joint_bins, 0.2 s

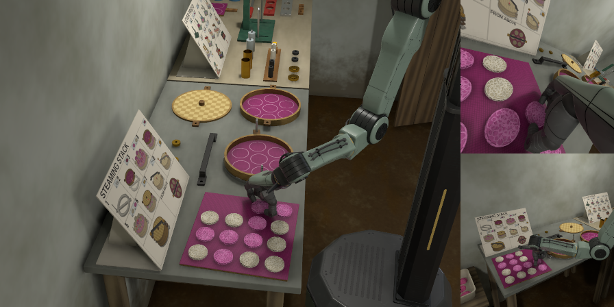R joints -58 14 84 -37 -101 91, 441 341 10, 0 0 -100, 76 -64 0, 31, tips 21 21 133, 21 91 133, 8 53 86, -13 48 76. Torso joints 699. Base. Camera 175 1644 1214, 22 -77 -60, -96 -27 0

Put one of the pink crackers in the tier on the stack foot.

128 128 128 128 128 128 36 129 129 127 129 127 127 128 128 125 128 128 126 128 128 128 128
